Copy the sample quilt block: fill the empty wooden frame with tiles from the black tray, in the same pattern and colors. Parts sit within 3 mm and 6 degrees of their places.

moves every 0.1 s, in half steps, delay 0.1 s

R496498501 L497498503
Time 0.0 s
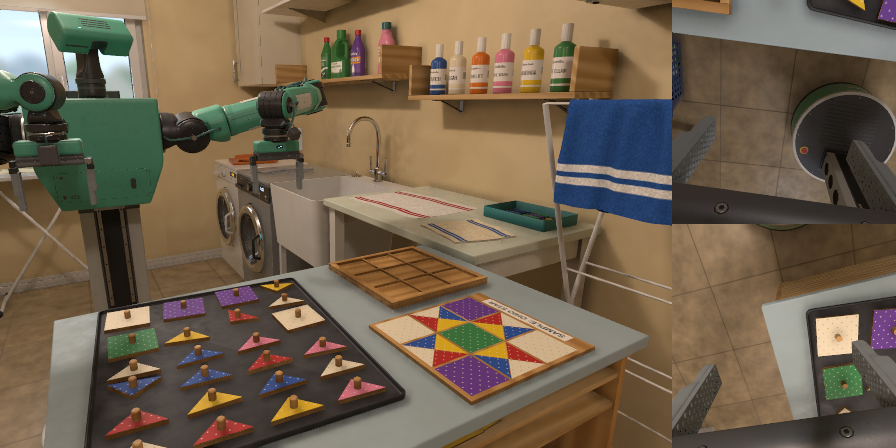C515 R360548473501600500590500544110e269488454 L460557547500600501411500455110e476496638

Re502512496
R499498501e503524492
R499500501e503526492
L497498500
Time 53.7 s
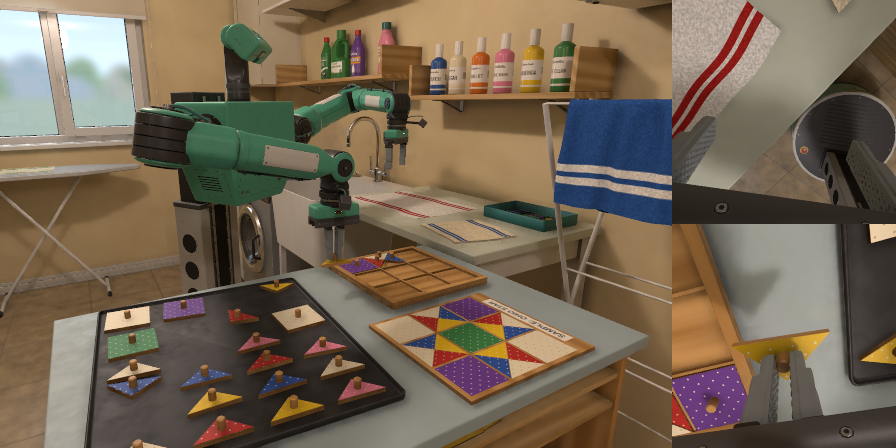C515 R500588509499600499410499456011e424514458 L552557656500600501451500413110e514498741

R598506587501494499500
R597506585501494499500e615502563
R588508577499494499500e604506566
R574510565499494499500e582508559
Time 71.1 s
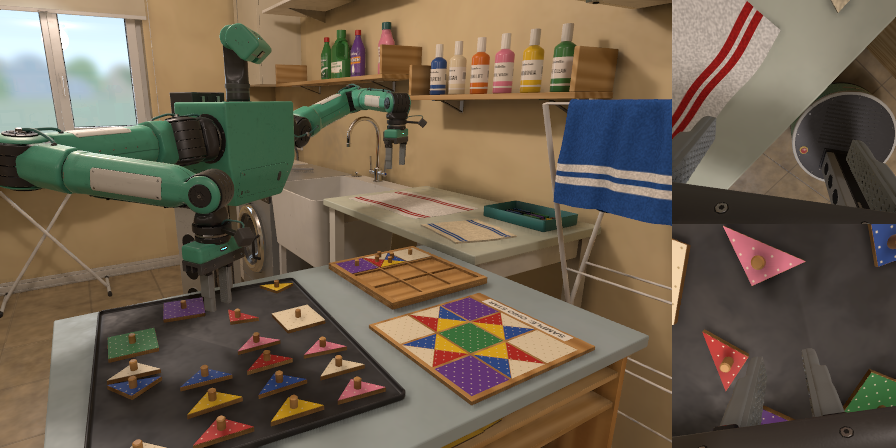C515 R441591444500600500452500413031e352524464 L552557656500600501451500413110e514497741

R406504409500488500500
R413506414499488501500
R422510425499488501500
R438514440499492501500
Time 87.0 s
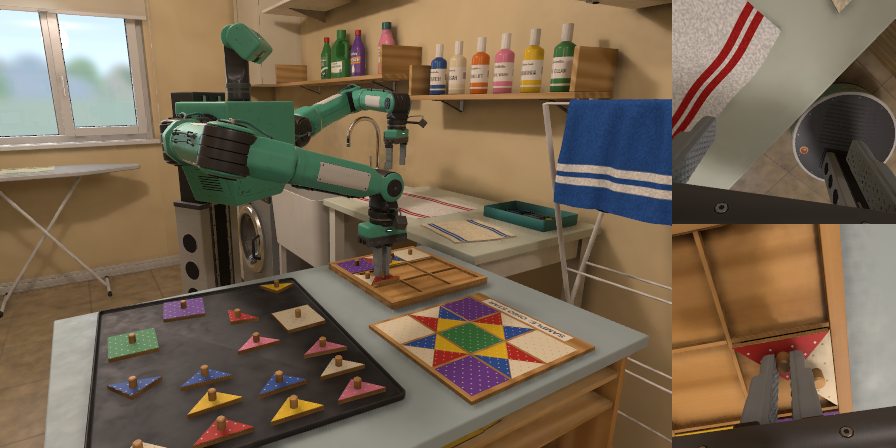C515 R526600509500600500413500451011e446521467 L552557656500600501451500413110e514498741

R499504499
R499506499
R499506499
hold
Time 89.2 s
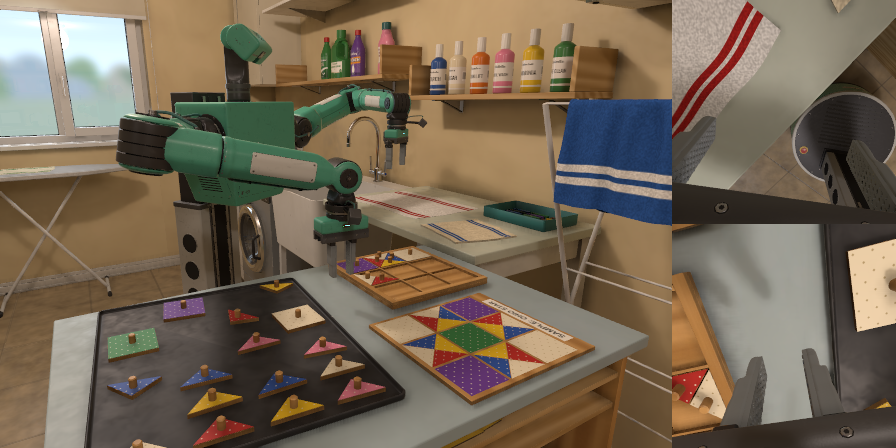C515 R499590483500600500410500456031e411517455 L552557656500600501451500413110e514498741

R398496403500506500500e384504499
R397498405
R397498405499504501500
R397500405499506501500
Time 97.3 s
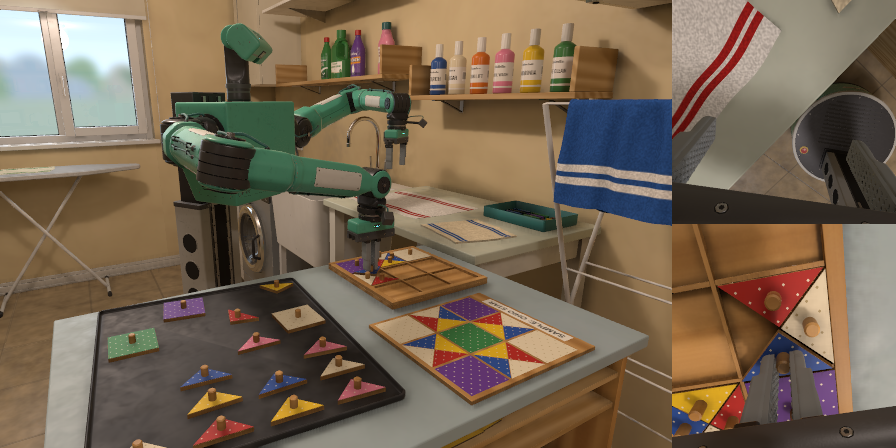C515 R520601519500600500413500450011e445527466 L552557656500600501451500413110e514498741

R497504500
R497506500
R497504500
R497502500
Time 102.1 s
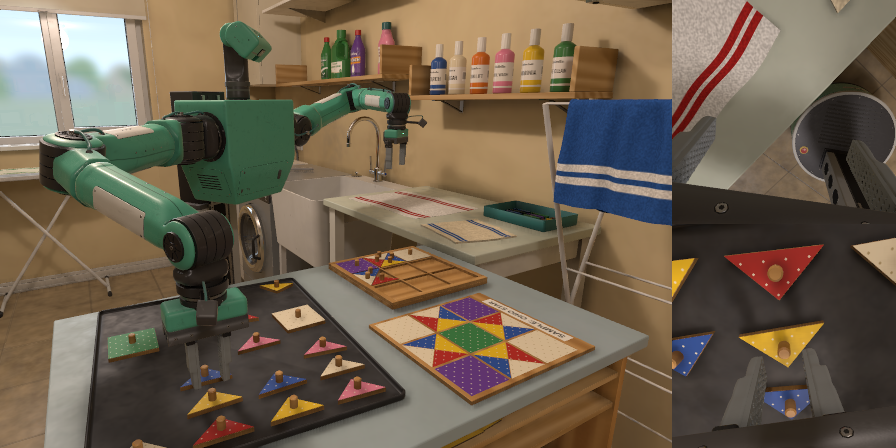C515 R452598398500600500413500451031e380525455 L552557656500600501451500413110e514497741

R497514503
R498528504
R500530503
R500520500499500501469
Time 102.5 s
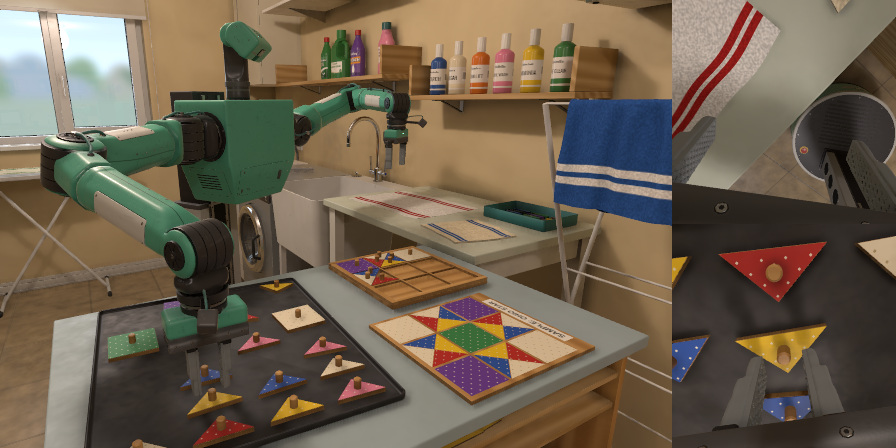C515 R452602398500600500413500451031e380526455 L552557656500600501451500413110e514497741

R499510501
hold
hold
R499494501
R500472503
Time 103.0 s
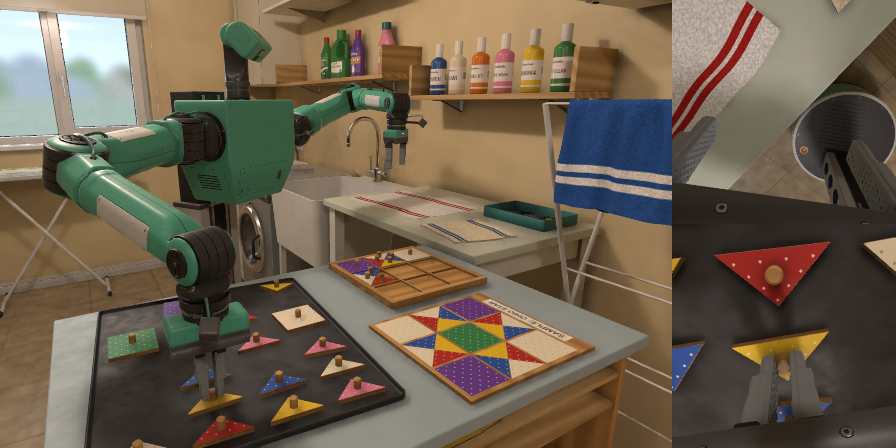C515 R452604398500600500413499451011e381526455 L552557656500600501451500413110e514497741

R501448504
R509440516501494499500
R518448532501488499500
R534460556500480500500
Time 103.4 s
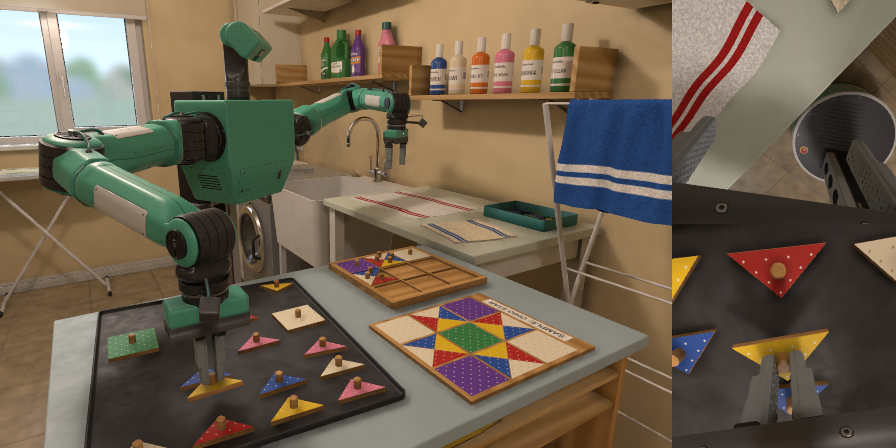C515 R453596399500600500414500450011e379524455 L552557656500600501451501413110e514497741

R545470575500472500500
R560480594500464500500e511490498 Le502496496
R567488606500460500500e521490497
R573490615501458499500e534496494
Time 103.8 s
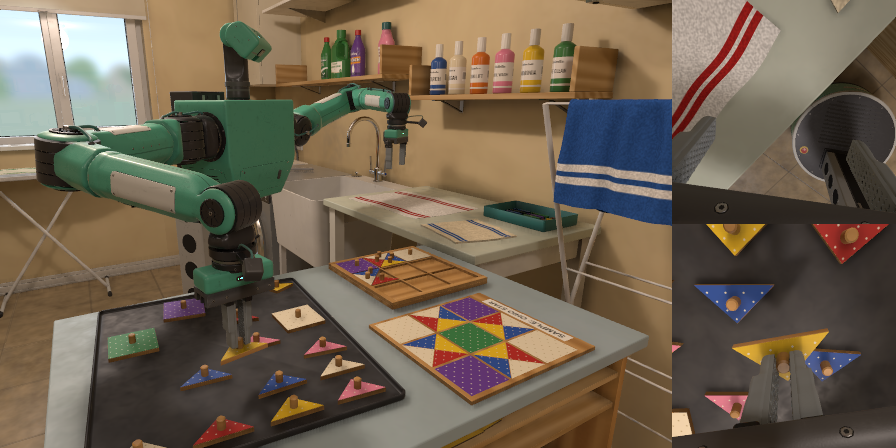C515 R462590414500600499425500434011e379523455 L552557656500600501451501413110e514497741

R573492615503458500500e539496495
R571494613503456500500e546496494
R570496612500456500500e554496495
R570496612500458500500e565496495
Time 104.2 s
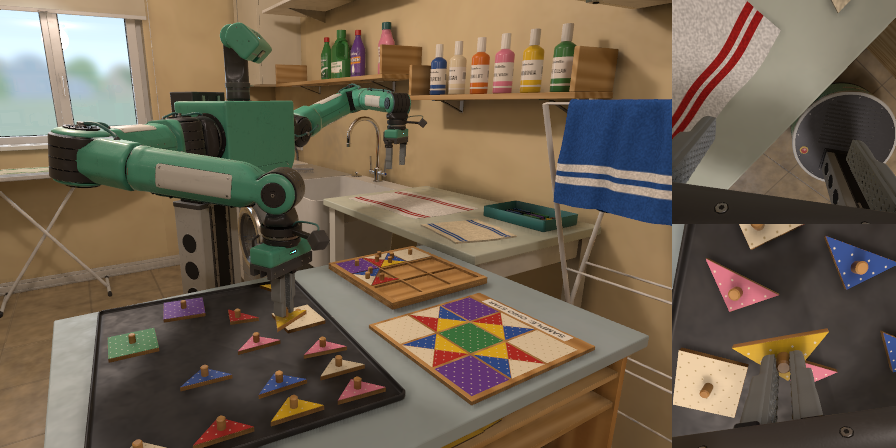C515 R477588437500600500449500414011e386521454 L552557656500600501451500413110e514497741

R571498613501458499500e572498497
R573498615503458500500e578498500
R571500613501458499500e583500503
R570498612500458500500e590498508
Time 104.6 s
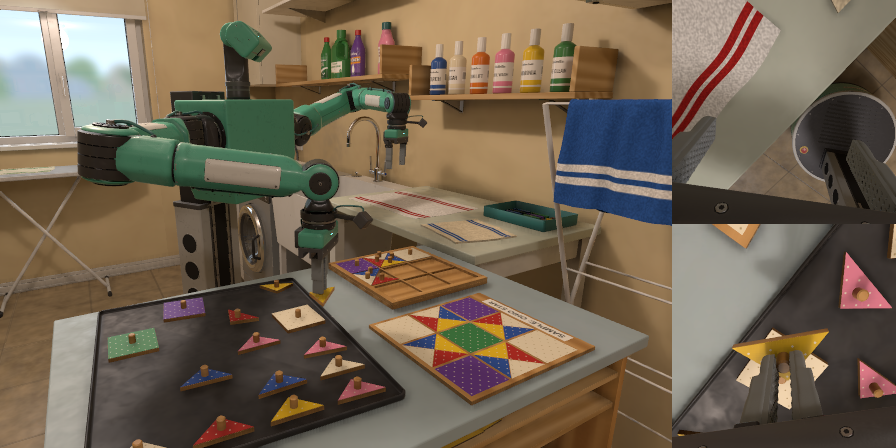C515 R492588461500600500477500403011e400521453 L552557656500600501451500413110e514497741

R570500612500456500500e594498513
R570502612501456499500e599502519
R571504613501456499500e606504526
R570506612501458499500e607502533
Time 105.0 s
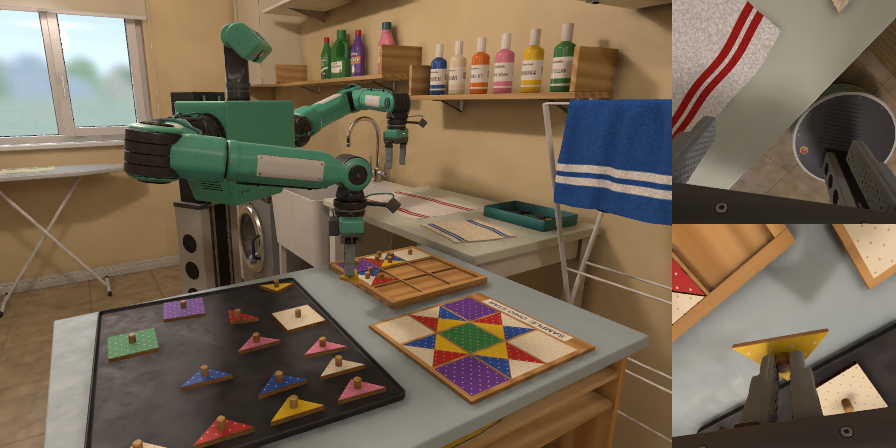C515 R507588484500600500509500400011e419520456 L552557656500600501451500413110e514497741

R569506610500458500500
R561508598500462500500
R553510584501468499500
R539516562501476499500
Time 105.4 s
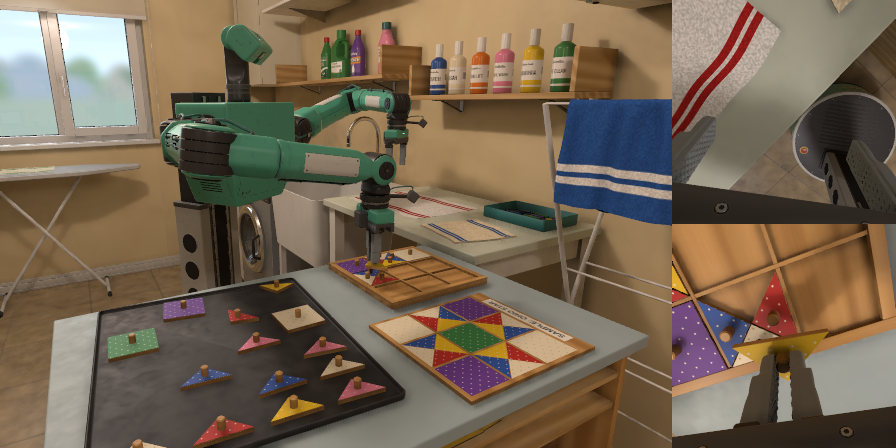C515 R522590507499600499538500407011e441521464 L552557656500600501451500413110e514498741

R524518543500484497500
R510516520500492497500
R502512506
R499506499
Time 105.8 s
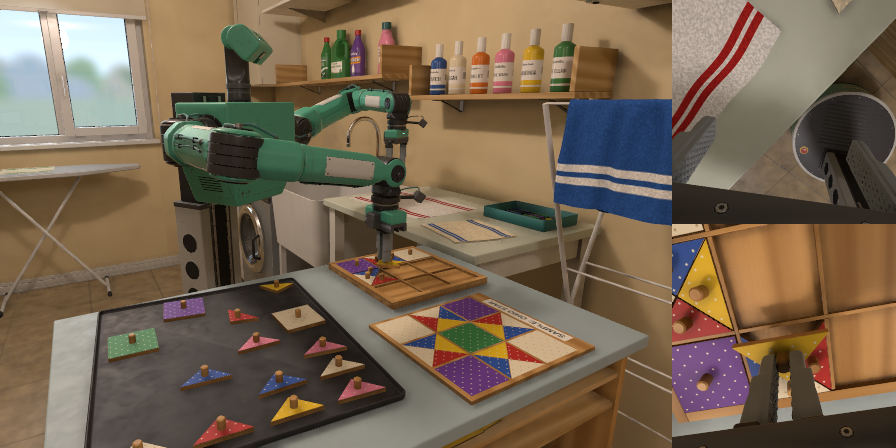C515 R528594517500600500549500413011e449523469 L552557656500600501451500413110e514498741

hold
hold
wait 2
R496498498
R495500497
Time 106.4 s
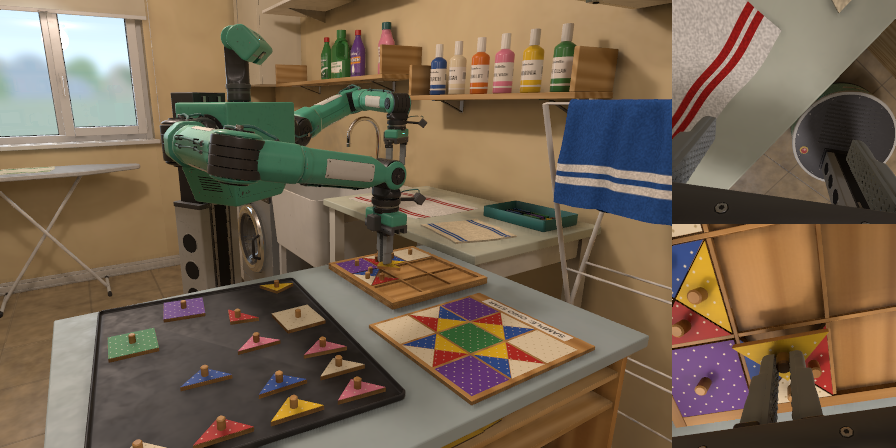C515 R528595517500600500549500413011e450524469 L552557656500600501451500413110e514498741

hold
hold
R497498497
hold
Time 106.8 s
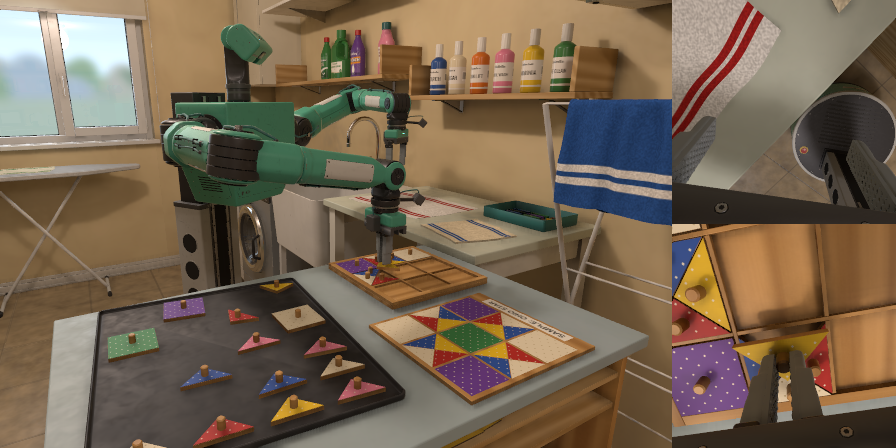C515 R528595517500600500549500413011e449524468 L552557656500600501451500413110e514498741

R497500500
R497512500
R497526500
R499526499
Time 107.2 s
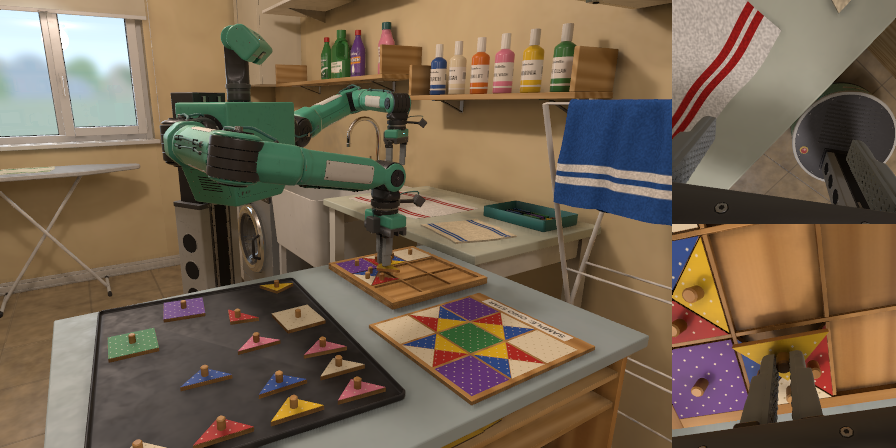C515 R528597516500600500549500413011e449525468 L552557656500600501451500413110e514498741

R497516500
R496506498
R493502498
R496502498
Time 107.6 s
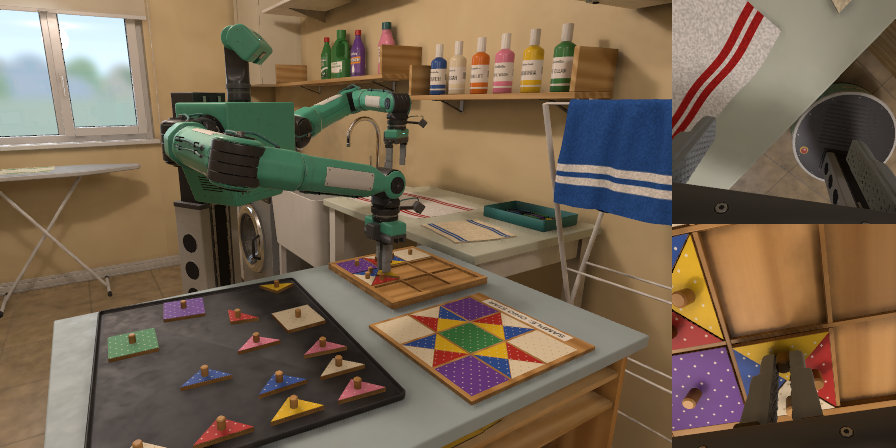C515 R528600516500600500549500413011e449527469 L552557656500600501451500413110e514498741

R497504500
R497506500
R497506500
hold
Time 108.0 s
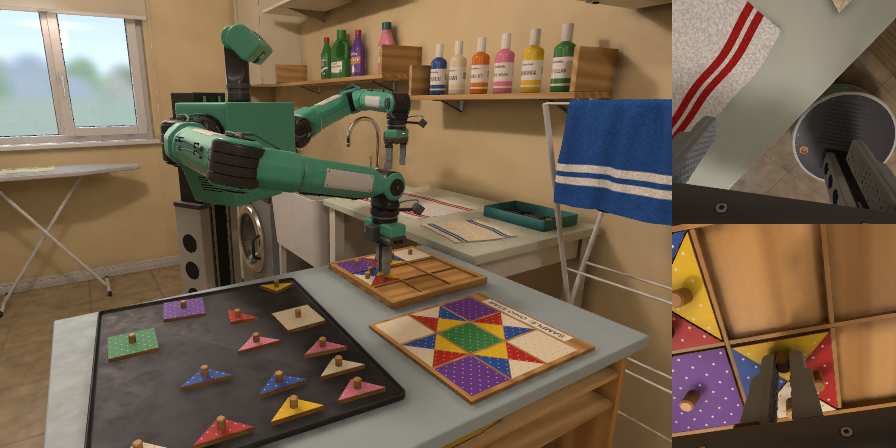C515 R528601516500600500549500413011e449527469 L552557656500600501451500413110e514498741

hold
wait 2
R499500499500500500510
hold
hold
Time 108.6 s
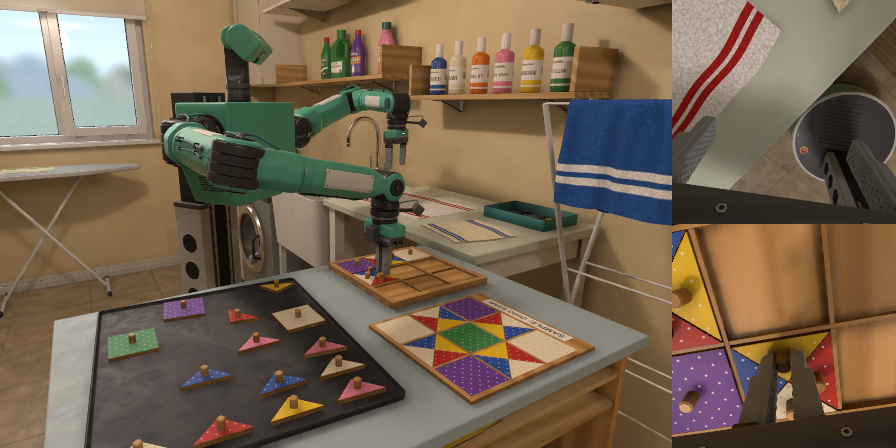C515 R528602516500600500549500413021e449528469 L552557656500600501451500413110e514498741

hold
R497488500
R497470500
R490460495500500500510
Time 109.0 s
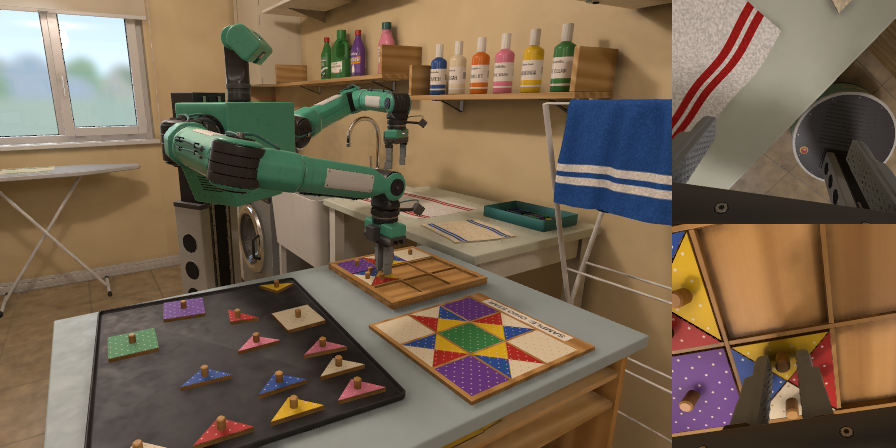C515 R528600516500600500549500413021e449527469 L552557656500600501451500413110e514498741

R474460486
R453466472500502500500
R430474458e435484466
R408480445e410486459
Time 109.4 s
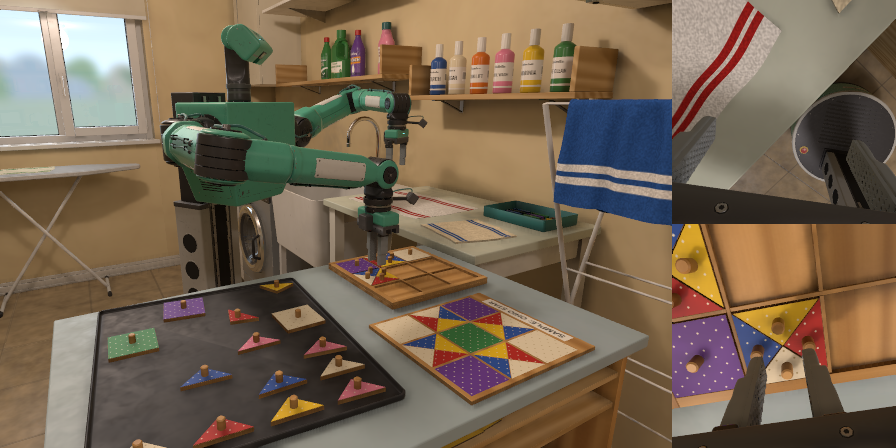C515 R521593512500600499549499413031e444524465 L552557656499600501451500413110e514498741

R392486436e385490455
R381492429501502501500e375494461
R378492426
R378494426501502501500
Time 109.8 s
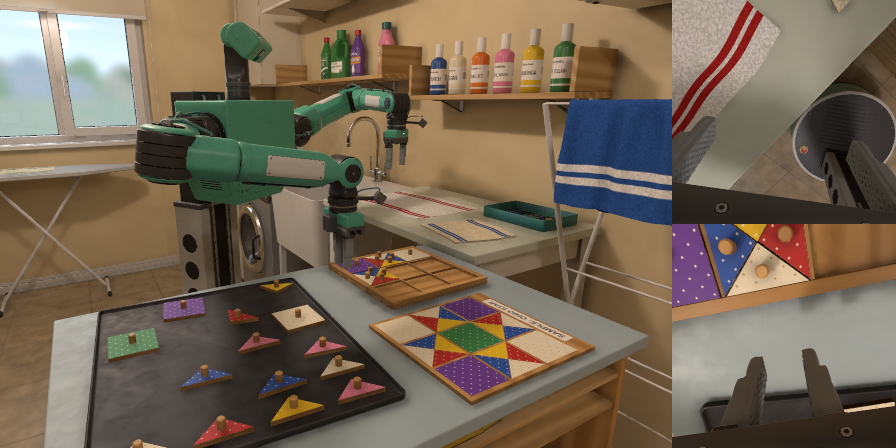C515 R499591498501600500548499412031e421521456 L552557656499600501451500413110e514497741

R381492426
R380496428
R380496428500502500500
R380498428
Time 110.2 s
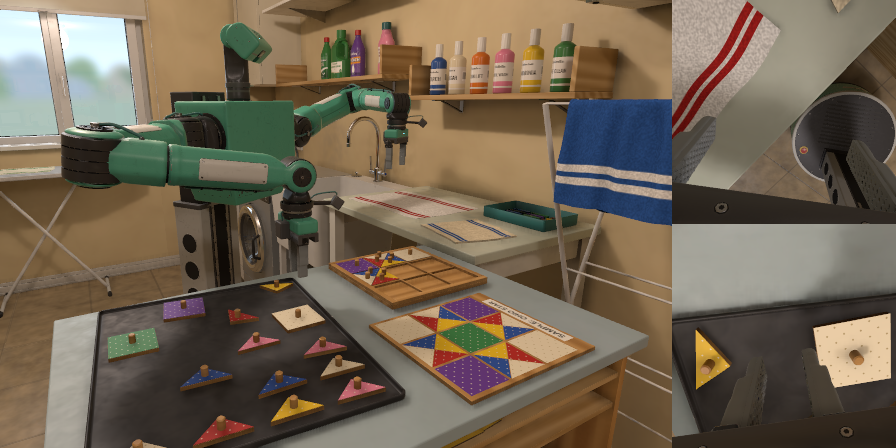C515 R475590483501600500548500412031e390522454 L552557656500600501451500413110e514497741

R381500429
R381502429500502503500
R381502429
R381502426
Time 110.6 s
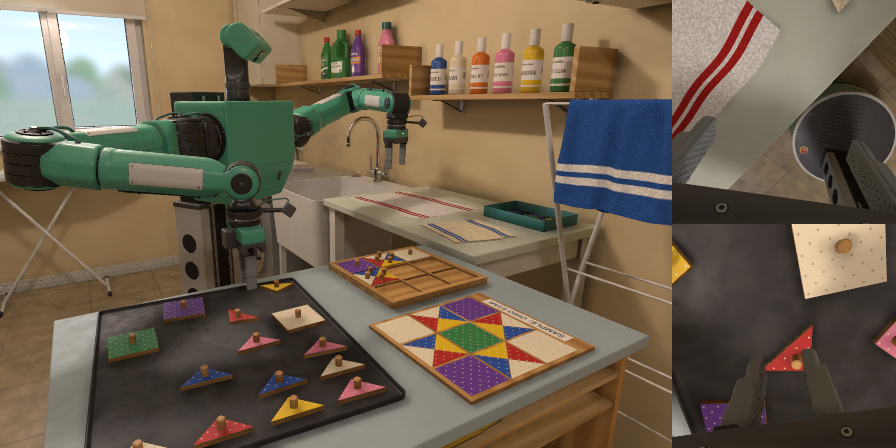C515 R450590468500600500546500411031e361524460 L552557656500600501451500413110e514497741

R382502428500502500500
R381504429e404510564 Le501498499
R381506429e417514563
R389508433e429512558
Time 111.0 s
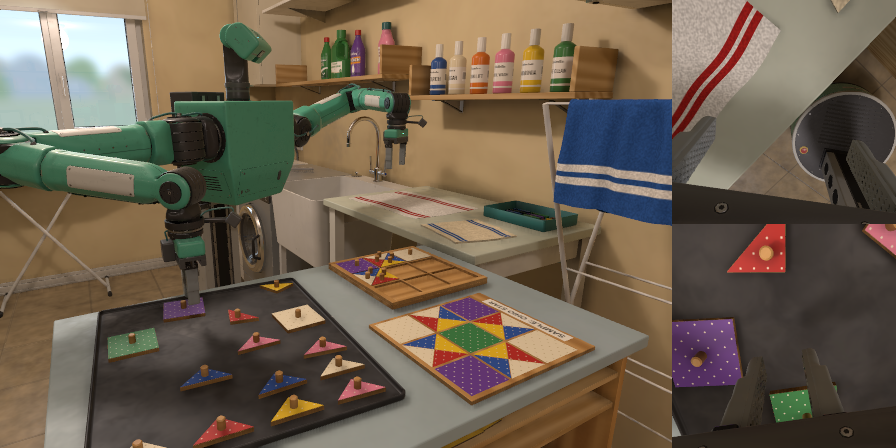C515 R425591452500600500545500411031e337525473 L552557656500600501451500413110e514497741

R402512440499502501500e446504548
R421516453e464502535
R444520467e479500521
R464522481e492502509
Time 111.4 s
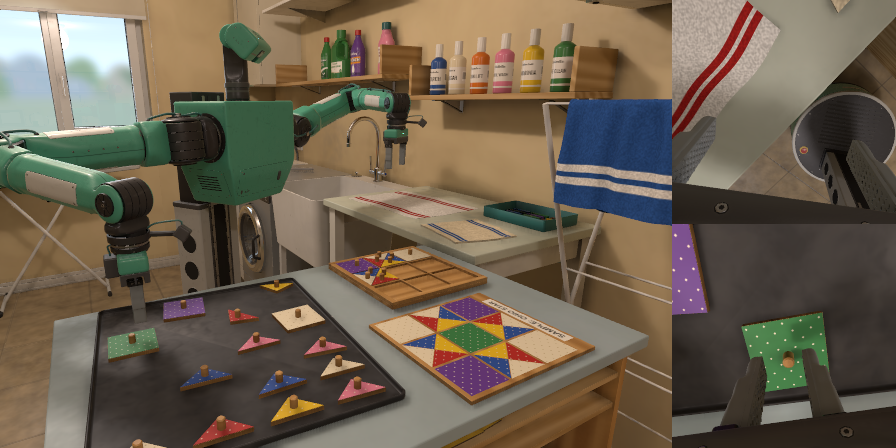C515 R406594440500600500545500411031e325527483 L552557656500600501451500413110e514497741

R485520492
R497512500
R500504503500500500500
hold
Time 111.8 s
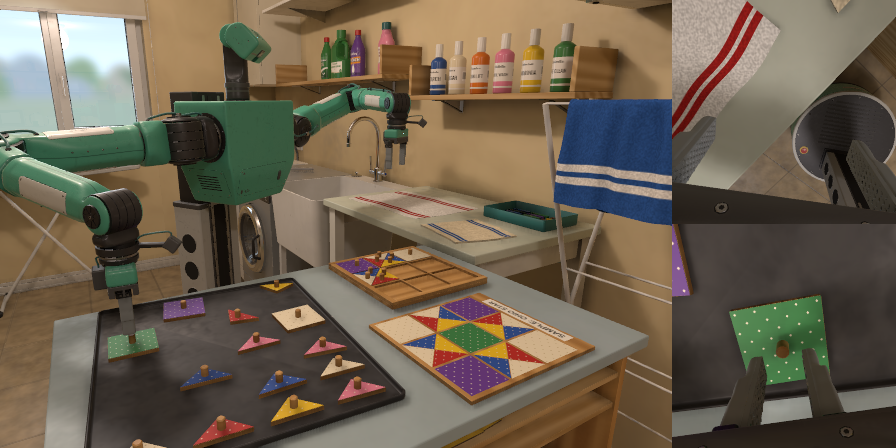C515 R403598438500600500545500410031e324527484 L552557656500600501451500413110e514497741

R499498501
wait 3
R501498504
hold
hold
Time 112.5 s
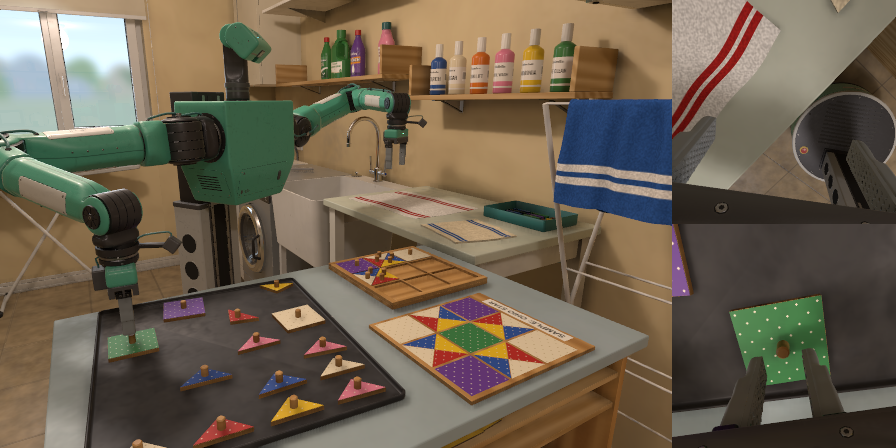C515 R404598439500600500544500410031e324527484 L552557656500600501451500413110e514497741

hold
R499514501
R497528500
R497530500
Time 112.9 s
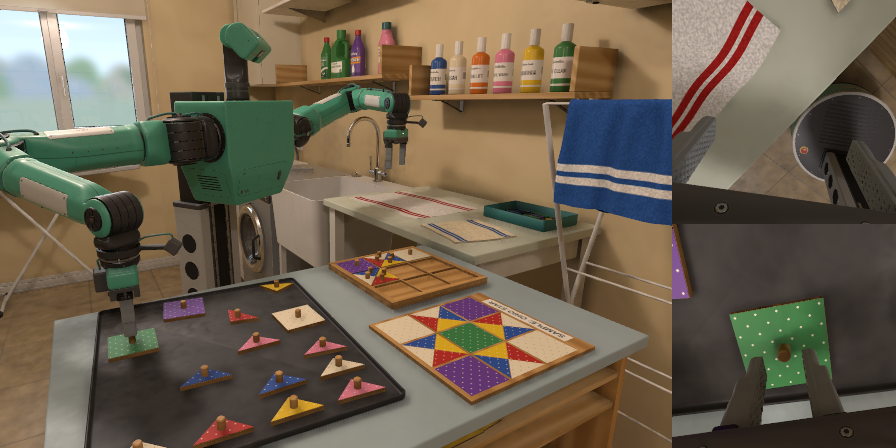C515 R404600439500600500545500410031e324526484 L552557656500600501451500413110e514497741

R497520500500500500469
R499510501
hold
hold
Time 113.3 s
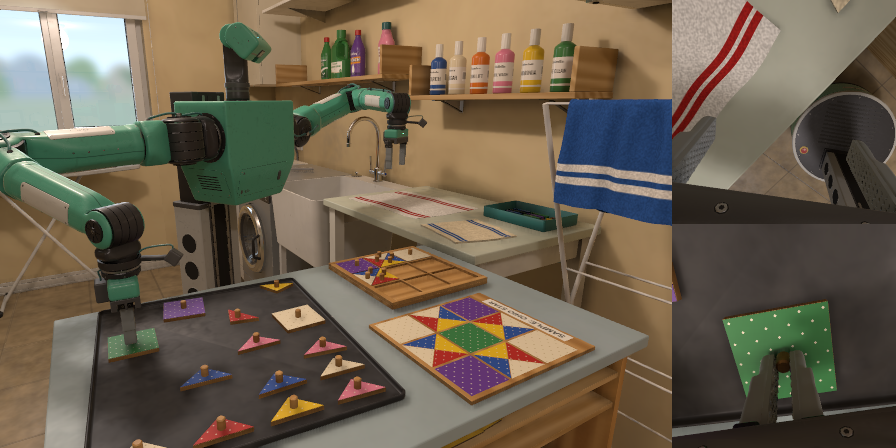C515 R404604438500600500545500410011e325526483 L552557656500600501451500413110e514497741

R499496501
R499474501
R503448503
R515440511500506500500
R531448523500512500500e510506491
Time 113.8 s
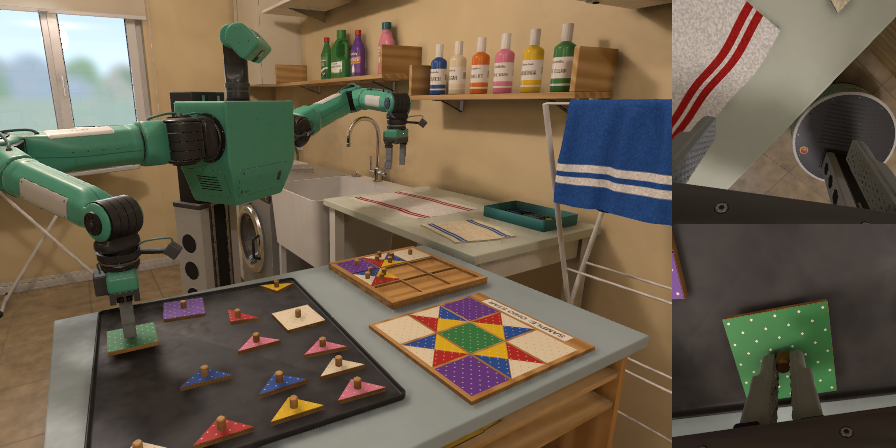C515 R404599438500600500545500410011e324526484 L552557656500600501451500413110e514497741

R556462536500518500500e523506477
R578472549500524500500e539500463
R598482562500530500500e558496448
R612486572500534500500
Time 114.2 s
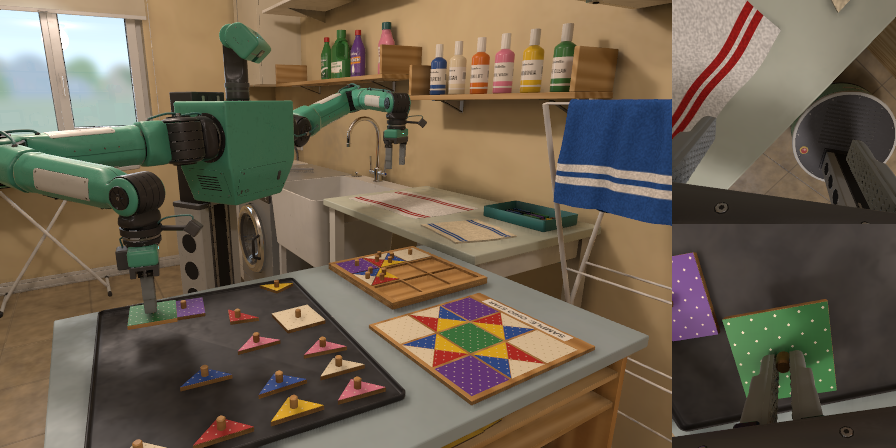C515 R415591445500600500533500406011e329526480 L551557656500600501451500413110e514497741

R617490575500538500500
R617492575500538500500
R619494576499538499500
R617494575499538499500
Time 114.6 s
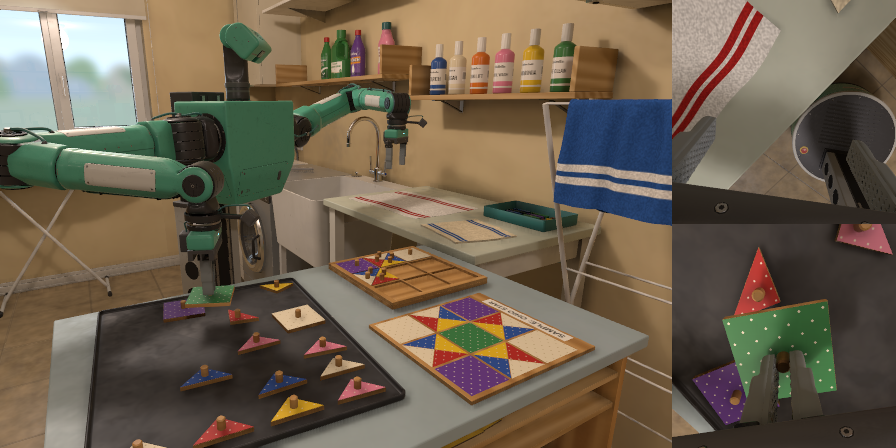C515 R439589460499600500507500400011e347524467 L552557656500600501451501413110e514497741

R617494575500538500500e632486450 Le501498499
R617496575501538499500e640480459
R619496574499538499500e645484467
R617498575499538499500e647494479
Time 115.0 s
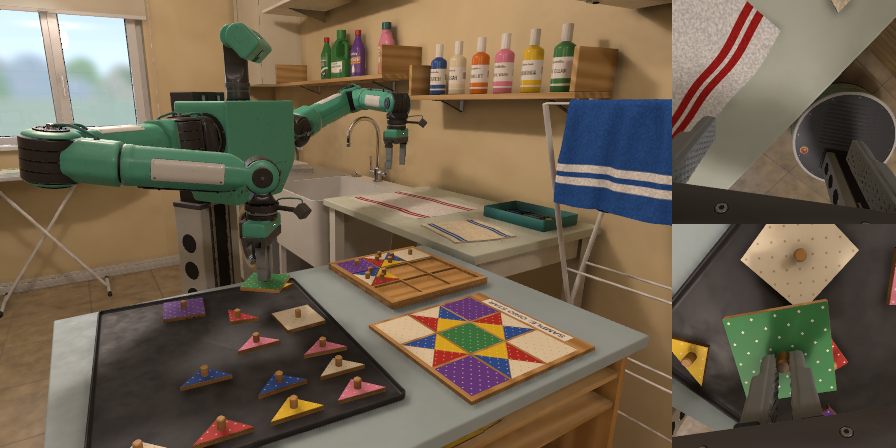C515 R464588476499600500480500402011e374522456 L552557656500600501451501413110e514497741

R617500575499538499500e649498490
R617500575500538497500e647494503
R617502575500538497500
R616502573500538500500
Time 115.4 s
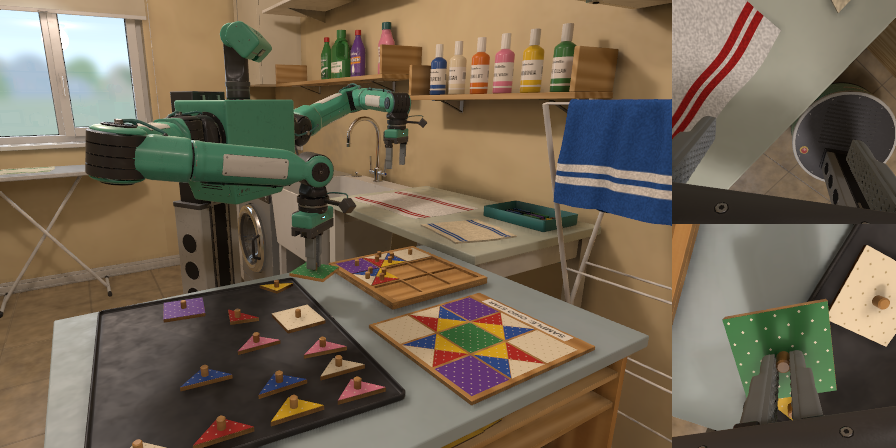C515 R489588492500600500454500411011e405520454 L552557656500600501451501413110e514497741

R619500574499538499500
R618504572499538499500
R618506572499538499500e633504556
R615506572500538497500e627504564
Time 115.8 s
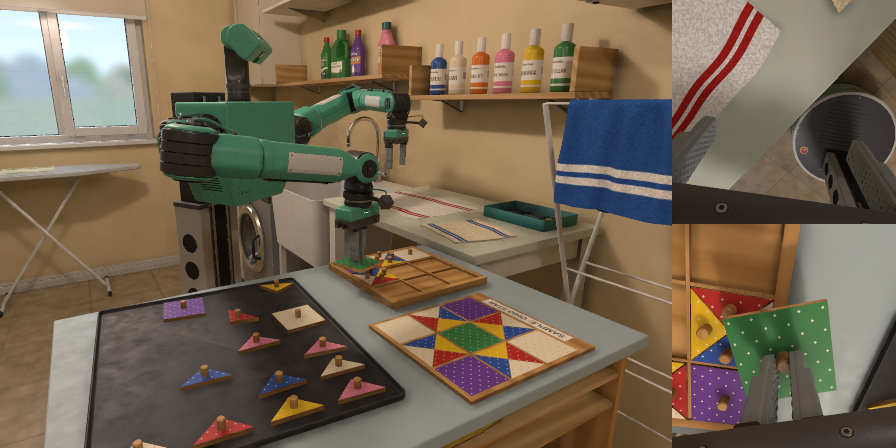C515 R514589508499600500432499427011e434521461 L552557656500600501451500413110e514498741

R602508564500534497500
R588512553500528497500
R566516538499520499500
R544516525499514499500
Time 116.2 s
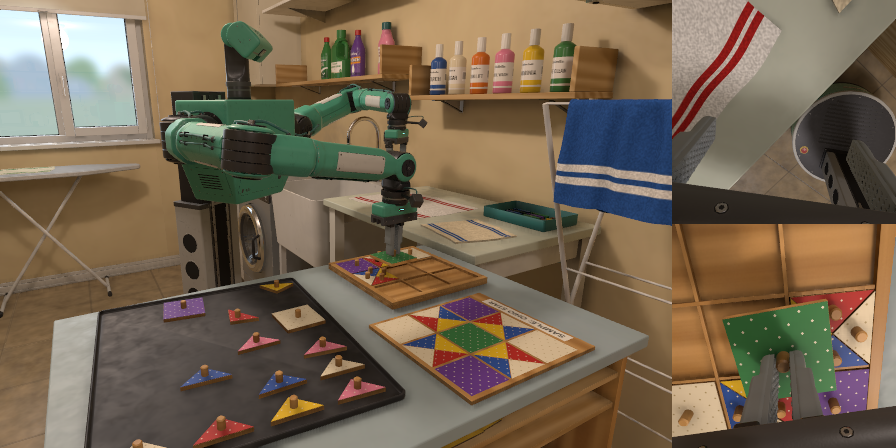C515 R536591522499600500416500445011e457522474 L552557656499600501451500413110e514497741

R519516510500508497500
R503512500
R497506497
hold
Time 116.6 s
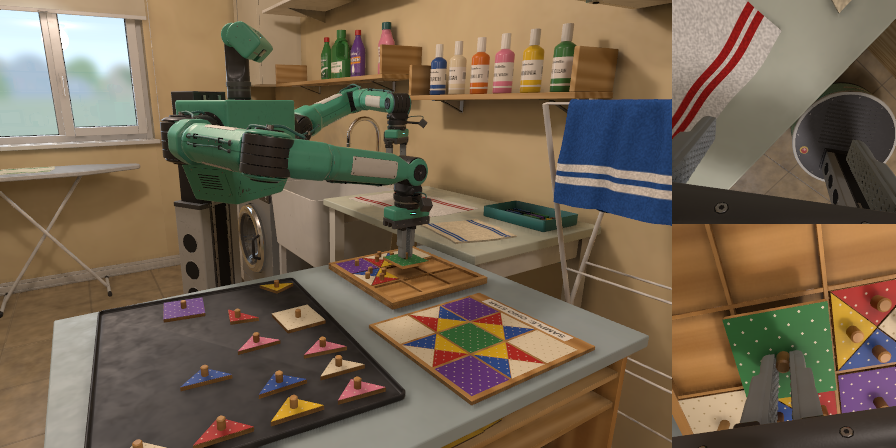C515 R542595525500600500413500451011e462525478 L552557656500600501451500413110e514497741

hold
hold
hold
hold
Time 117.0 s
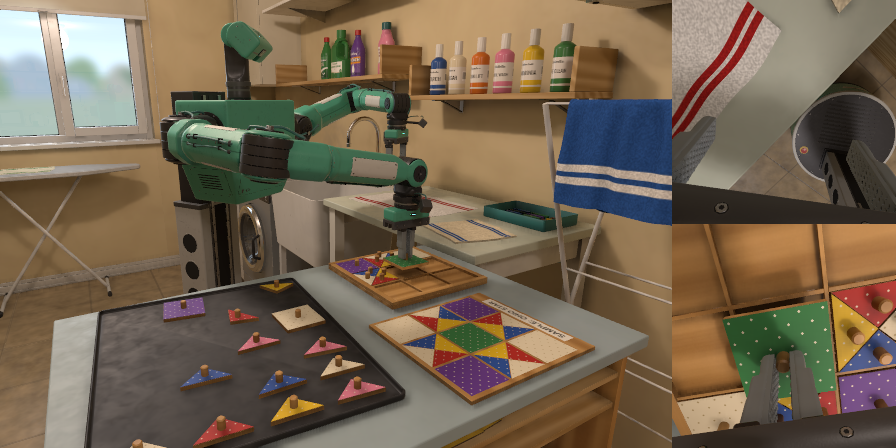C515 R542595525500600500413500451011e463525478 L552557656500600501451500413110e514497741

R495498497
R495498497
hold
hold
R496512498497500500500
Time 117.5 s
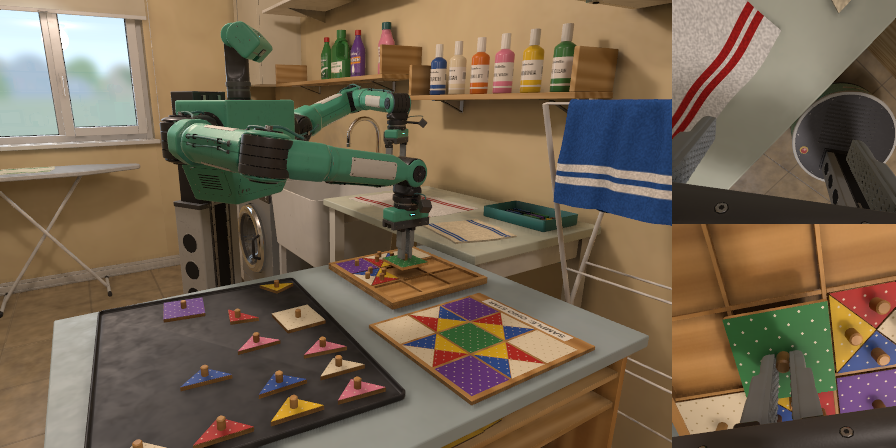C515 R542595525500600500413500451011e462525478 L552557656500600501451500413110e514497741

R495526497496500501500
R495526497
R497516500497500500500
R498506504
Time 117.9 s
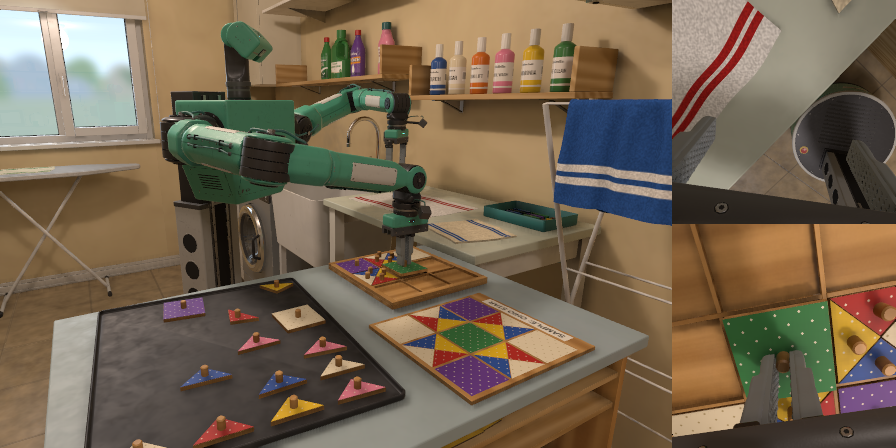C515 R541599525500600498413499451011e463527479 L552557656500600501451500413110e514497741

R500502506
R498502504
R497504500
R496506498504500499500
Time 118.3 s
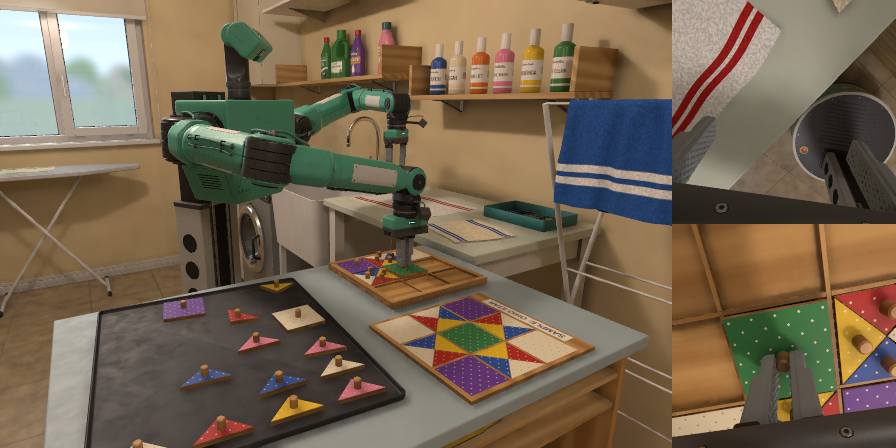C515 R542601525500600497413498451011e464527479 L552557656500600501451500413110e514497741

R497506497506500500500
hold
hold
hold
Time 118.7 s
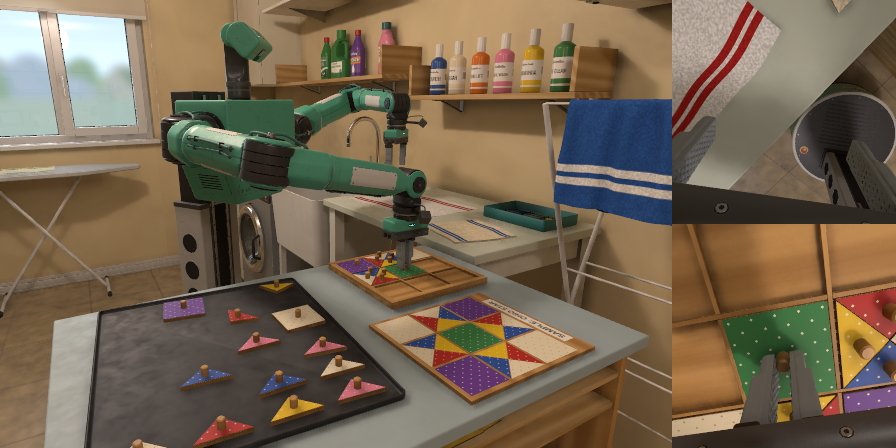C515 R542602525500600500413500451011e463528479 L552557656500600501451500413110e514497741

R497500500500500500510
hold
hold
hold
R497488500
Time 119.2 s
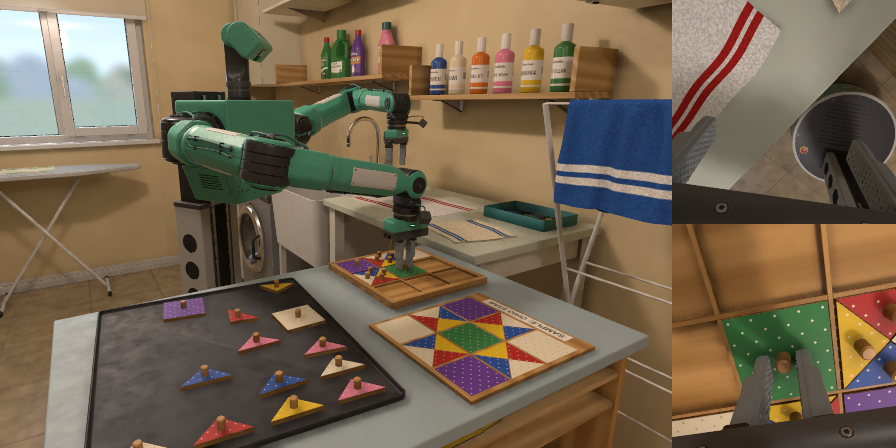C515 R542602525500600500413500451021e463528479 L552557656500600501451500413110e514497741

R497470500
R492458491501500499510
R483460478
R467468457
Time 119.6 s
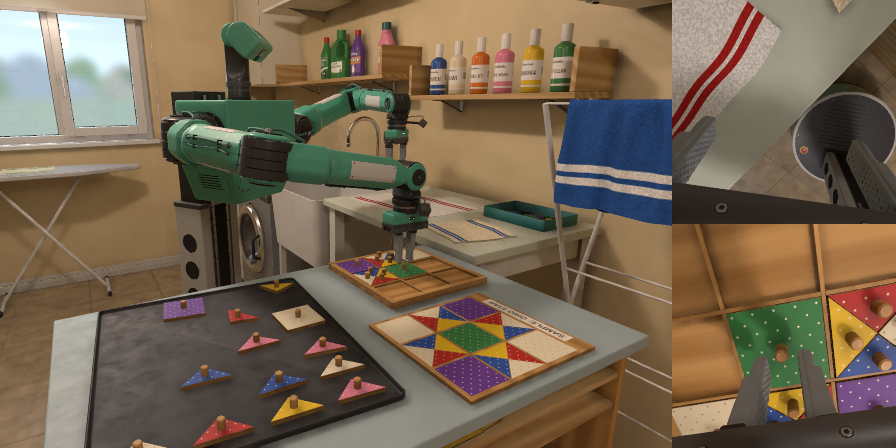C515 R541596524500600500413500451031e462526478 L552557656499600501451500413110e514497741

R451476436
R440482414
R428488398e415486447 Le500494497
R421490391
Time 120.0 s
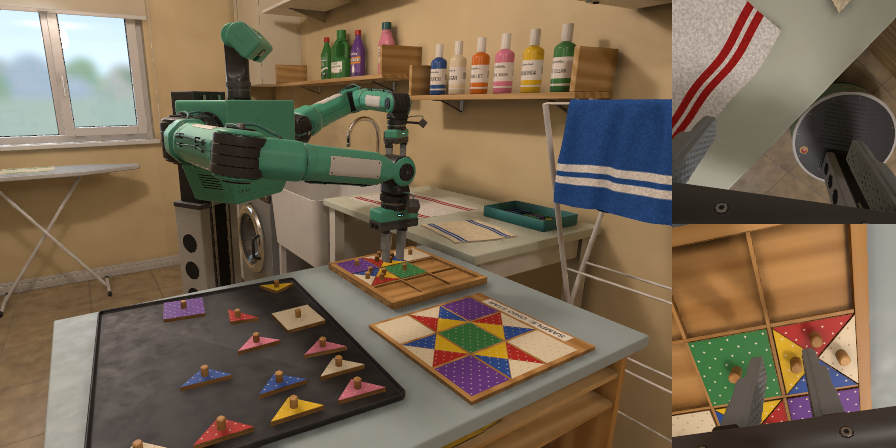C515 R531592510500600500413500451031e450523469 L552557656499600501451500413110e514497741

R417492389
R419492390
R420494389
R420496389
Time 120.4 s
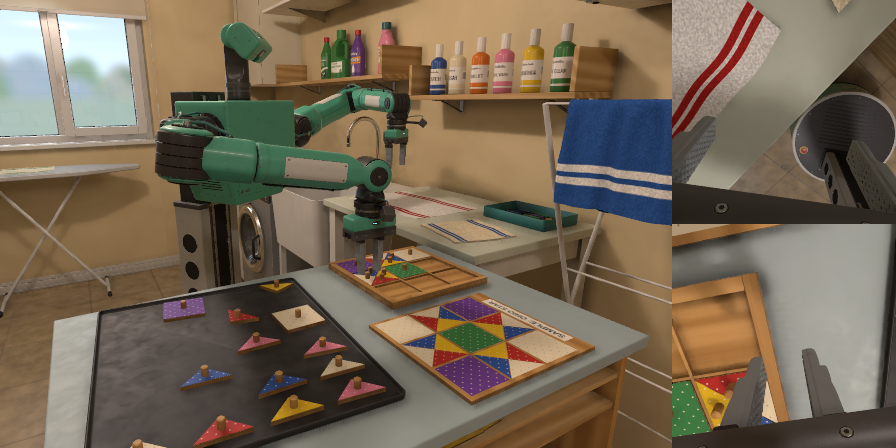C515 R515590486501600500413501451031e429522459 L552557656500600501451500413110e514497741

R419496388
R419496388e413496486
R420496389e420494491
R421498391e421498495
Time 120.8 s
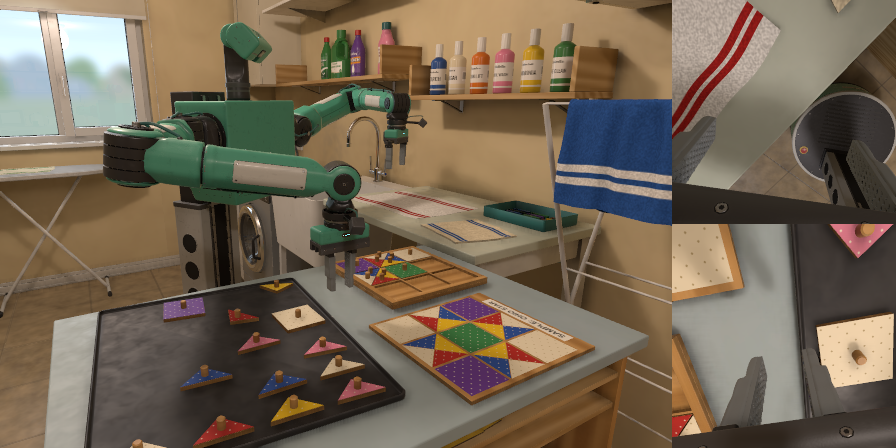C515 R498590463500600500413500451031e408522454 L552557656500600501451500413110e514497741

R420498389e431504497
R420498389e439504501
R420500389e446500502
R420502389
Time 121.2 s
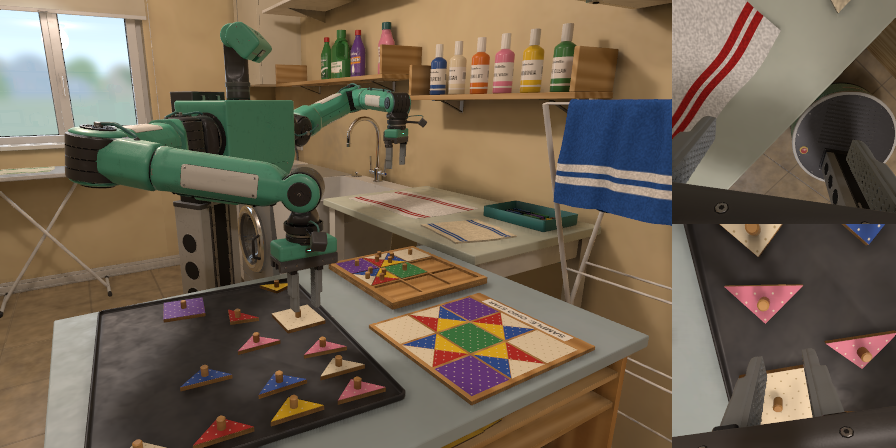C515 R482590439500600500413500451031e392522453 L552557656500600501451500413110e514497741

R421498391
R421500391
R420502389
R420502389
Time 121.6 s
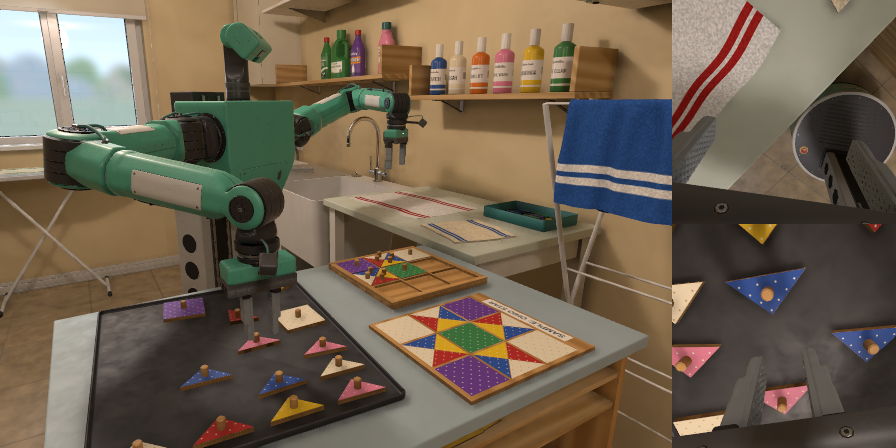C515 R466590416501600500413501451031e382523454 L552557656500600501451500413110e514497741

R420502389
R421502391499500501500
R421504391e524500494
R427506397
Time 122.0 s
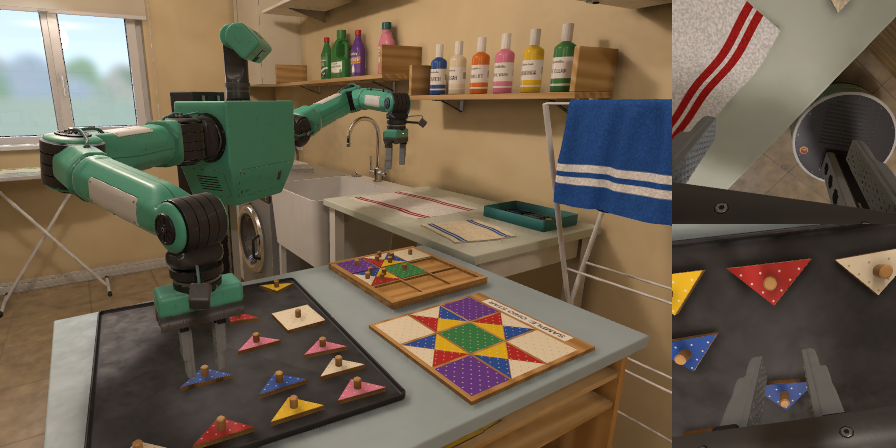C515 R450591392500600501413500451031e381524455 L552557656500600501451500413110e514497741

R435506408
R448514429
R463518450
R479520470
